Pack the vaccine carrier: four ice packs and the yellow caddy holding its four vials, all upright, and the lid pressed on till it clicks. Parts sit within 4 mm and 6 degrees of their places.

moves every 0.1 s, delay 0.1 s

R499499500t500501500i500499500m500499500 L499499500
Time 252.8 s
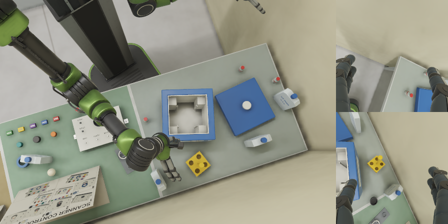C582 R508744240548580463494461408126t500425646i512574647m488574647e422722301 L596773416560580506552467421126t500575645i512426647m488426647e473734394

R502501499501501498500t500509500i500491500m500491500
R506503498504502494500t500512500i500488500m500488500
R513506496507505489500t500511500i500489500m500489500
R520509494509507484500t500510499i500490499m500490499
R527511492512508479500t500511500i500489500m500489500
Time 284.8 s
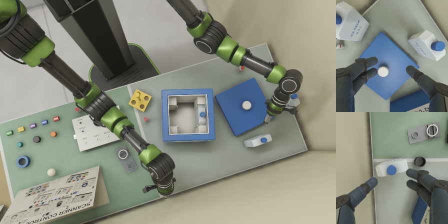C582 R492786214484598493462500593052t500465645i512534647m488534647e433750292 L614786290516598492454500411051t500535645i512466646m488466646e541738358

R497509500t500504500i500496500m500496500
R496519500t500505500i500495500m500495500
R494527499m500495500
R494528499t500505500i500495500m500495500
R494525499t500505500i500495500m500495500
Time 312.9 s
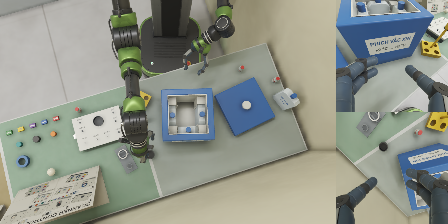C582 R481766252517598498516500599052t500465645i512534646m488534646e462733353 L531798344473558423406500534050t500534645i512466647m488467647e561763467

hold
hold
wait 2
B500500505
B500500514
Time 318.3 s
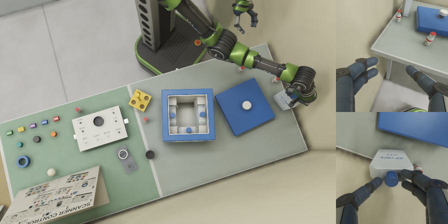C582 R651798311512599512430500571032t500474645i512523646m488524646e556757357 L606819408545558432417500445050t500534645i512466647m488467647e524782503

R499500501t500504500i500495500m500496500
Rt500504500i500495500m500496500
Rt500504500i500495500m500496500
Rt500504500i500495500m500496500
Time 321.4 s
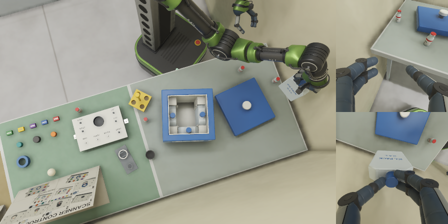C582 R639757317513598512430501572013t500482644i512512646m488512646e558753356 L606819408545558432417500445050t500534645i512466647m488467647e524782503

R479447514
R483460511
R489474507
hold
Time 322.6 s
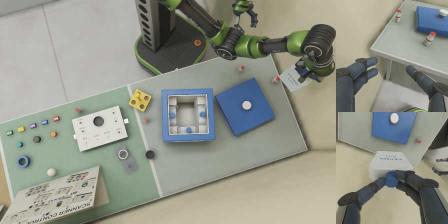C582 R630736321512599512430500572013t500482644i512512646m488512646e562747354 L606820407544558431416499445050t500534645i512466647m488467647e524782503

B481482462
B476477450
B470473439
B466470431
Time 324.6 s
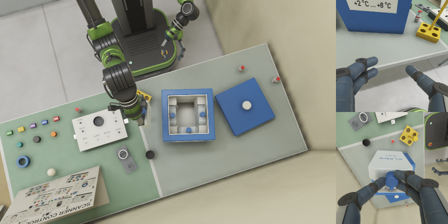C582 R477736284517599503485500599013t500482644i512512646m488512646e440747351 L507820368496558419400499505050t500534645i512466647m488467647e497782494

hold
hold
hold
hold
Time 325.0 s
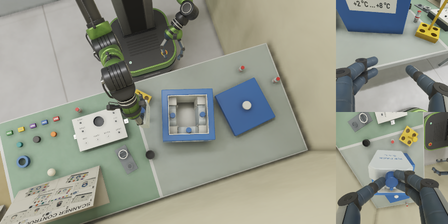C582 R476736285517598503485500599013t500482644i512511646m488512646e440747351 L507819368496558419400500505050t500534645i512466647m488467647e497782494

hold
hold
R511497505500503500500 L505496502500495499500
R524497510500507500500 L513493502500489498500
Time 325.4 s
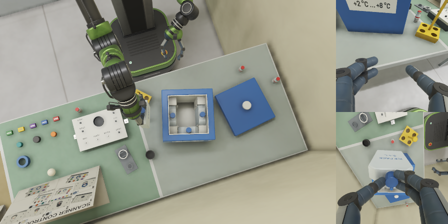C582 R476736285517598503485500599013t500481644i512511646m488512646e440747351 L507819368496558419400500505050t500534645i512466647m488467647e497782494

R543496516500513500500 L526489499501481498500
R557495521500517500500 L539487496501475497500
R571494527500521500500 L555485488500468497500
R582494531500525500500 L568486481500464496500
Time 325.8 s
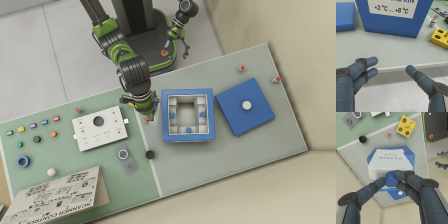C582 R489736289517598501499499600013t500481644i512511646m488512646e447746354 L516816367514559420401502485050t500534645i512467647m488467647e496781496

R589494534500527500500 L578487474499461496500
R592494536499528500500 L584488471498460496500
R592494538499528500500 L588489471497461497500
R590494539499528500500 L589490473497463497500
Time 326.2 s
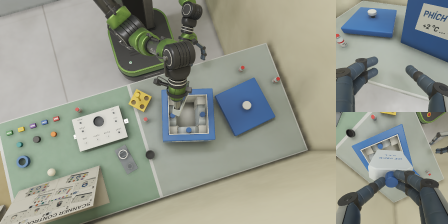C582 R517735299517599497527499596013t500481644i512511646m488512646e464738362 L541813360546557433416505447050t500534645i512467647m488467647e498784489

R584494539499526500500 L585491477497468498500
R576495538499525500500 L579493480498472498500
R567499538499525499500 L574494483498475499500
R558504540498526496500 L571495485498477499500
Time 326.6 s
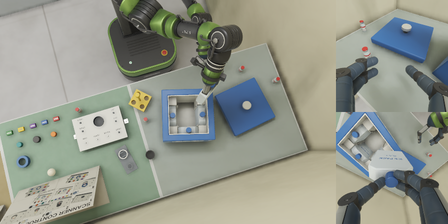C582 R544734311514599492554499584013t500481644i512511646m488512646e480722371 L568811352568555451439505421050t500534645i512467647m488467647e503789473

R552509541498527493500 L570496486498479499500
R543521537498530489500 L575498485499478500500
R536535528498533484500 L582501483499477500500
R524552518499537481500 L587505482498475500500
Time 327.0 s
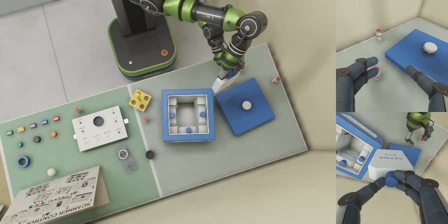C582 R561738322518597485576496565013t500481644i512511646m488512646e489704380 L591810348578554467459503409050t500534645i512467647m488467647e509791458

R514565509500539480500 L589510483498475500500
R505568505502540481500 L583512485498478500500
R500565505504541482500 L574512488498481500500
R498556507505541483500 L559510491499485500500
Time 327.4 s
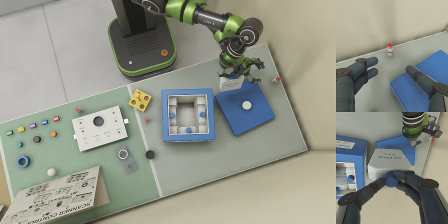C582 R567759325529592475593478529013t500482644i512511646m488512646e490708382 L619814343583554487484501401050t500534645i512467647m488467647e522789440

R496547509507541484500 L546508494499488500500
R494538510508541485500 L529505496499492500500
R492531508509542486500 L516503499
R490523507510542488500
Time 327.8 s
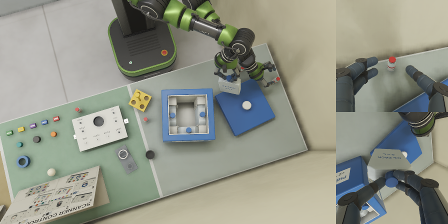C582 R567774327532589468591462484013t500482644i512511646m488512646e488716382 L633817341584554497497500400050t500534645i512467647m488467647e532785429

R489517506510542489500
R489508505511542491500
R490501505512542492500t500518493m500482492
R491491504512542493500
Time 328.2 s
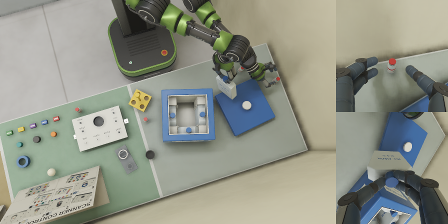C582 R565780328526590464569457442013t500482644i512511646m488512646e486721380 L634817341584554498497500400050t500534645i512467647m488467647e533784428

R492482504513542494500
R492471503513542495500
R493460502514542495500
R494448502515541496500
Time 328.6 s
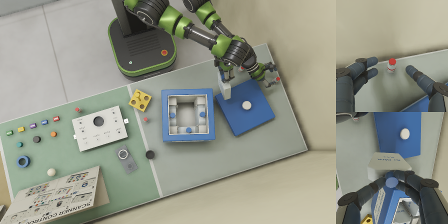C582 R563775329516593467532464412013t500482644i512511646m488512646e485718377 L635817341584554498497500400050t500534645i512467647m488467647e533784428

R495438502515541497500
R494429504516541498500
R491424506516541500500
R485428507518540503500
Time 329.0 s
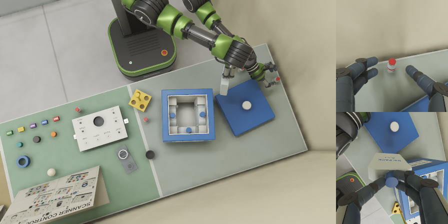C582 R562757330506597478489479403013t500482644i512511646m488512646e484709373 L635817341584554498497500400050t500534645i512467647m488467647e533784428

R480436507518539506500
R473449502519539508500
R467461496518539510500
R460473482515540509500
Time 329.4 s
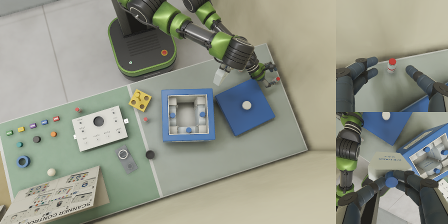C582 R556738331494600498449495414013t500481644i512511646m488512646e482699368 L634817341584554498497500400050t500534645i512467647m488467647e533784428

R455482468511542506500
R447491456506543503500
R440497449503543501500
R440507450501538500500
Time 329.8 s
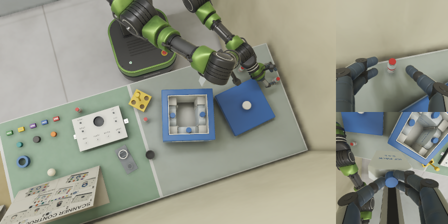C582 R543733321490599513417499445013t500481644i512511645m488512646e475706360 L635817341584554498497500400050t500534645i512467647m488467647e533784428

R445517456501533500500
R458524467500525500500
R470526477500517500500
R482521487500510500500i500484492m500482491
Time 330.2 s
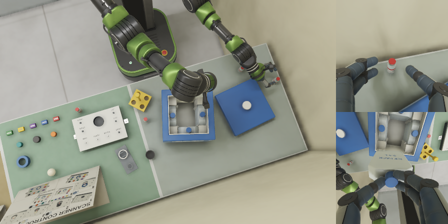C582 R527738307496599517403500477013t500481644i512511645m488512646e464722353 L634817341584554498497500400050t500534645i512467647m488467647e533784428

hold
hold
hold
hold
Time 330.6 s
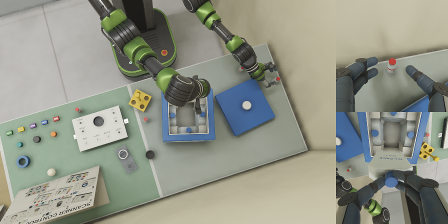C582 R524743304497599517401500483013t500481644i512511645m488512646e461727353 L635817341584554498497500400050t500534645i512467647m488467647e533784428

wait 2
R497498501 L498498500
hold
R497498502
hold
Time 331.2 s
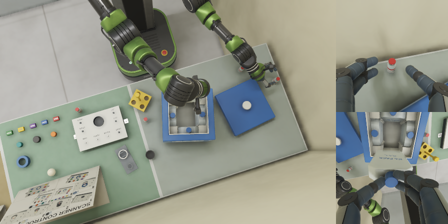C582 R524743304497599517401500483013t500481644i512511645m488512646e460727353 L634817341584554498497500400050t500534645i512467647m488467647e533784428

L498498501
hold
hold
R497502501499498501500
R497507501498497502500
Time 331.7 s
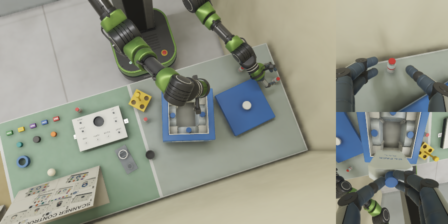C582 R524743304497599517401500483013t500481644i512511645m488512646e460728353 L634817341584554498497500400050t500534645i512467647m488467647e533784428

R497512501498497503500t500519492i500485493
R497515501498497502500
R498517501
R498518502500499501500
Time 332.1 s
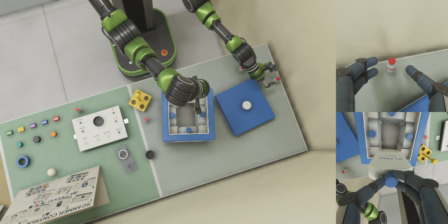C582 R523747304494599515402497480013t500481644i512511645m488512646e461729354 L634817341584554498497500400050t500534645i512467647m488467647e533784428

R498518503502500500500
R498518503
R498518503502500500500
R498518502
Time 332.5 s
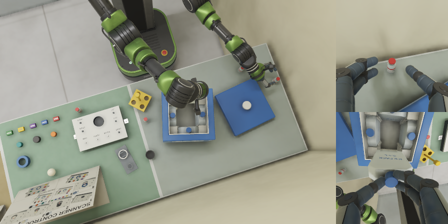C582 R523754305493598516402496480013t500481644i512511645m488512646e460732354 L634817341584554498497500400050t500534645i512467647m488467647e533784428

R498518502501500500500
R498519502
R498520501
R498522501
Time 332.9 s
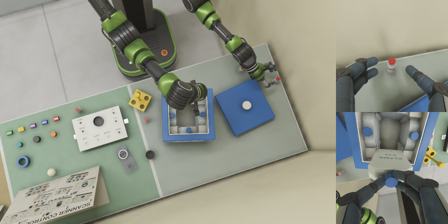C582 R523760305493598517402496479013t500481644i512511645m488512646e459735355 L634817341584554498497500400050t500534645i512467647m488467647e533784428

R499527501499500500500
R499534502
R499540502498500500500
R498543502498500499500
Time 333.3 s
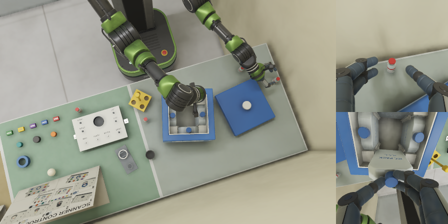C582 R523770305492598517402496479013t500481644i512511645m488512646e458739357 L634817341584554498497500400050t500534645i512467647m488467647e533784428

R498543502498500499500
R498540502
R498533501
R499526501499500500500
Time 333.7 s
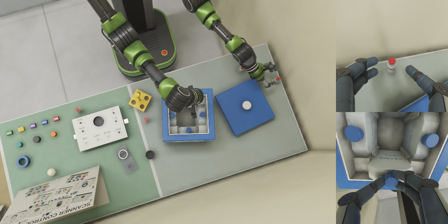C582 R523784305493599515402496480013t500481644i512511645m488512646e456745359 L634817341584554498497500400050t500534645i512467647m488467647e533784428

R499518501
R499513501
R498507501
hold
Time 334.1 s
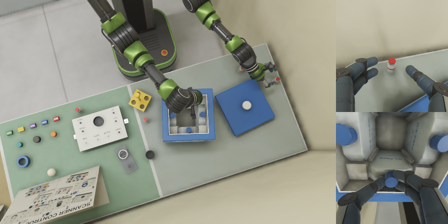C582 R523791305493599514402496479013t500481644i512511645m488512646e456747360 L634817341584554498497500400050t500534645i512467647m488467647e533784428

hold
R498500501t500515494i500489495m500486493
Rt500505499i500496499m500495498
R498499501t500499500i500501500m500501500
R499498501t500498500i500502500m500502500
R499493500t500497500i500503500m500503500
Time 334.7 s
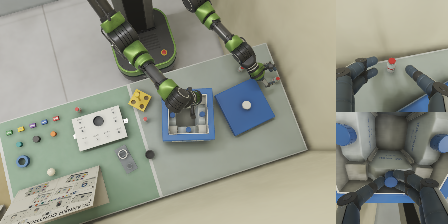C582 R523791305493599514402496480016t500479645i512512646m488513646e456747361 L634817341584554498497500400050t500534645i512467647m488467647e533784428

R500486499t500496500i500504500m500504500
R500476498t500487500i500518500m500517499
R499469497t500486501i500519501m500520500
R489464493501501499500t500491501m500516500
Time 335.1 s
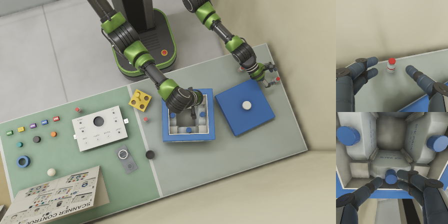C582 R523787304493599514402496480033t500471645i512521646m488522646e456745360 L634817341584554498497500400050t500534645i512467647m488467647e533784428

R475463489503502499500t500498500m500507500
R454468483505503498500t500501500
R437475479507504498500t500501500
R423486477508505498500
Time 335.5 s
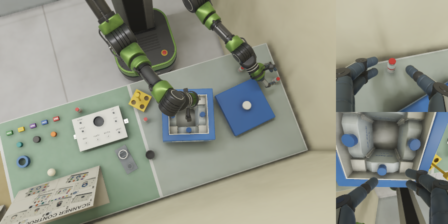C582 R516776301495598517402498482050t500466645i512532647m488533646e454743357 L634817341584554498497500400050t500534645i512467647m488467647e533784428

R416496477508506497500
R415508477506507497500
R417520478505507497500
R426537480503507499500
